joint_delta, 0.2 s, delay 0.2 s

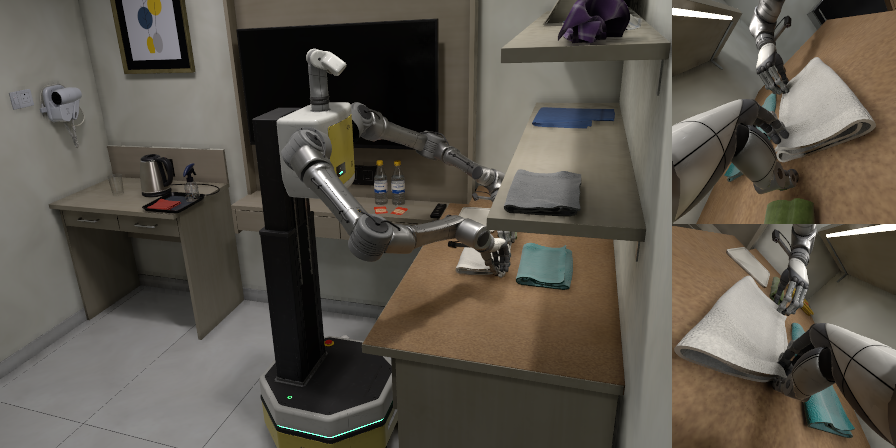R joints 49 43 -66 97 69 -32 -21, 658 -54 22, 22 17 -96, 23 95 22, 7, tips 17 40 134, 26 68 136, 6 59 135, -11 57 131. L joints 40 54 -53 98 94 -37 -50, 648 192 23, 22 -20 -96, -21 95 -24, 52, tips 13 -18 133, 25 -86 135, 6 -86 135, -12 -82 131. Torso joints 746. Base. Camera 873 -1828 887, -37 86 -36, 93 37 -7

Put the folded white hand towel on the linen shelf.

R500499499498500500499493t501511496i499493499m500498499r500500500 L501502503500504497499501t499505501i500505500m501504500r500501500 B500500500
